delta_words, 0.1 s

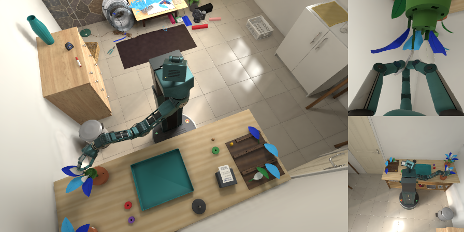R -591 1173 167, -48 19 -86, 75 -43 -51, 2, tips 0 -11 151, 7 4 150, -7 4 150. Base. Camera 1478, -1 92 40, 100 1 0

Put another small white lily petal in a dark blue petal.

R right 1 down 6 tipaway 0 close 2t500509496i498495497m503493496 B500500500
